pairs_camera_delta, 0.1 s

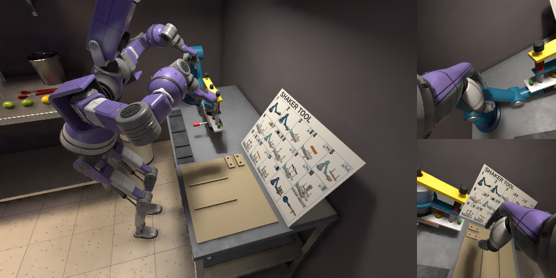R -5 -109 900, 1 75 66, 100 -3 2, 19, tips 15 23 124, 15 71 125, 6 43 73, -10 40 65. L -99 -415 1228, 1 76 65, -91 27 -30, 22, tips 15 -21 124, 15 -72 126, 6 -43 74, -10 -40 66. Base. Camera 796, -1 -76 -65

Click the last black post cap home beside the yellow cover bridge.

R: position x=-17 y=+46 z=-15 rotation rx=-0.3 ry=-1.0 rz=-0.5 grip=+1 thumb thumb_x=+1 thumb_y=+0 thumb_z=+0 index index_x=-1 index_y=+0 index_z=+0 middle middle_x=+0 middle_y=+1 middle_z=+1 ring ring_x=+0 ring_y=+0 ring_z=+1 | L: position x=+0 y=+0 z=+0 rotation rx=+0.1 ry=+0.0 rz=+0.0 grip=+1 thumb thumb_x=+0 thumb_y=+0 thumb_z=+0 index index_x=+0 index_y=+0 index_z=+0 middle middle_x=+0 middle_y=-1 middle_z=-1 ring ring_x=+0 ring_y=-1 ring_z=+0 | base forward=+0 left=+0 turn_left=+0.0
